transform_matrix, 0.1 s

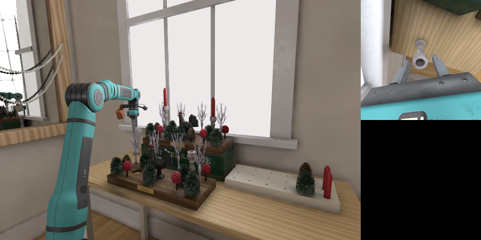R 714 387 202, 0 0 -100, -79 -61 0, 56. Camera -162 -694 445, 78 60 -15, 61 -79 -2
matrix: 0.609 -0.793 0.000 0.714 -0.793 -0.609 -0.004 0.387 0.003 0.003 -1.000 0.202; gripper: 0.056

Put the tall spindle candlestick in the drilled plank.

matrix: 0.609 -0.793 0.000 0.714 -0.793 -0.609 -0.004 0.387 0.003 0.002 -1.000 0.195
